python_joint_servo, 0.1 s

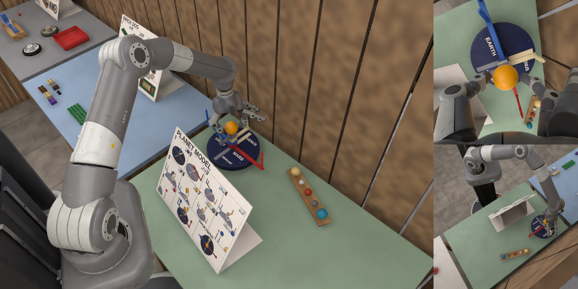R joints -61 60 -27 78 15 55 13, 543 457 905, 6 0 -100, 100 0 6, 60, tips 0 -43 176, 30 124 157, 0 41 178, -30 124 157. Torso joints 861. Base. Camera 267 -456 1881, 15 65 -75, 94 -32 -9
arm.servo_j([-1.072, 1.046, -0.477, 1.360, 0.259, 0.953, 0.219])
arm.gripper.move(0.060)
arm.move_thumb(0.000, -0.043, 0.176)
arm.move_index(0.030, 0.124, 0.157)
arm.move_middle(0.000, 0.041, 0.178)
arm.move_ring(-0.030, 0.124, 0.157)
torso.move(0.861)
base.move(0.000, 0.000, 0.000)

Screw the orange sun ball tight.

arm.servo_j([-0.983, 1.005, -0.341, 1.380, 0.151, 0.892, -0.169])
arm.move_index(0.030, 0.125, 0.157)
arm.move_ring(-0.030, 0.125, 0.157)
